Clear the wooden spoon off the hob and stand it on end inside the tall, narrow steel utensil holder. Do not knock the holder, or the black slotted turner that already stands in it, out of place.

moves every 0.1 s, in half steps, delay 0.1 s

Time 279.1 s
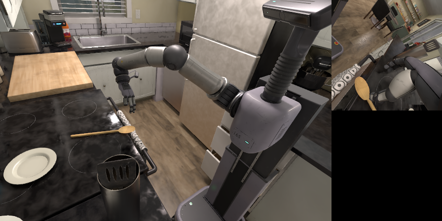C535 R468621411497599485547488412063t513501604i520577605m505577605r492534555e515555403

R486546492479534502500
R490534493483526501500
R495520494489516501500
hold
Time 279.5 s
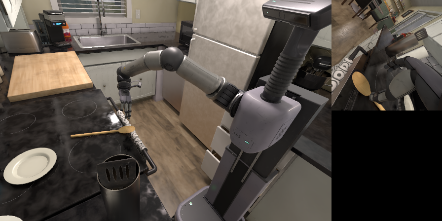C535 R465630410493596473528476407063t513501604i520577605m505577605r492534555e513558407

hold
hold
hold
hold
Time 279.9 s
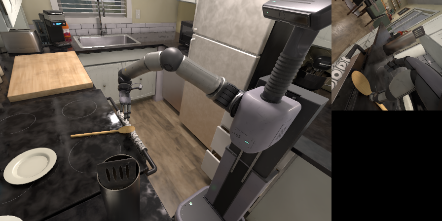C535 R464631409492595471525474407063t513501604i520577605m505577605r492534555e513559408

hold
R504496499
hold
hold
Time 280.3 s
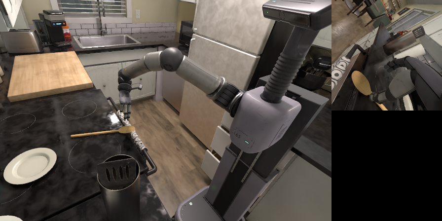C535 R464631409492595471526474407063t513501604i520577605m505577605r492534555e513559408

hold
R503502497502500501500
R503516488513500500500
R506536481525500501500
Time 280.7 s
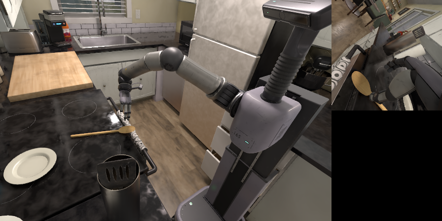C535 R465631409492595471526474407063t513501604i520577605m505577605r492534555e513558408

R505550474535498502500
R505558476539498501500
R503560482541498502500
R503558488539500501500
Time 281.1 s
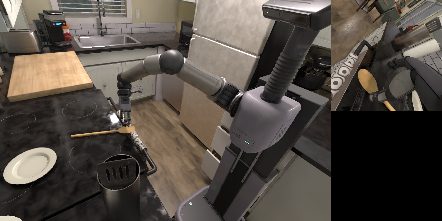C535 R465638406491599487526490404063t513501604i520577605m505577605r492534555e513559399

R502550492531500501500
R504538495520500502500
R503526497
R502518499504500501500
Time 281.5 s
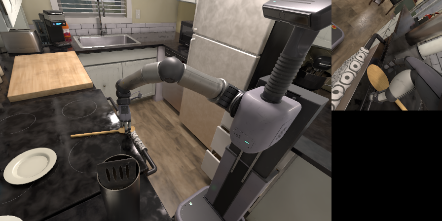C535 R465647405491599506526509404063t513501604i520577605m505577605r492534555e512563391

hold
hold
hold
R501502502t500505500i500496500m500496500
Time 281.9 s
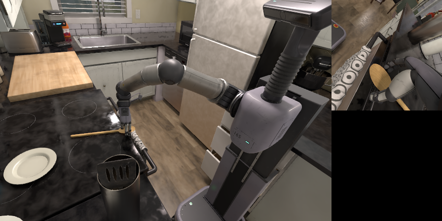C535 R465649405490599508526510404063t513501604i519577605m505577605r492534555e512564390

R501500504i500495500m500495500
R501498504t500505500m500495500
Rt500505500i500495500m500495500
Rt500505500i500495500m500495500
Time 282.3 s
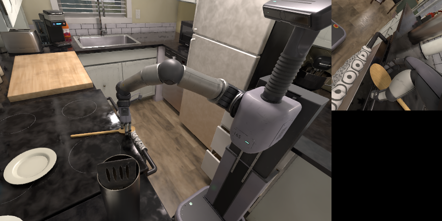C535 R465649406491599508526510404055t513506604i520574605m505573605r492534555e512564390

Rt500505500i500495500m500495500
Rt500504500i500495500m500495500
Rt500504500i500495500m500498500
Rt500499500i500495500m500500499
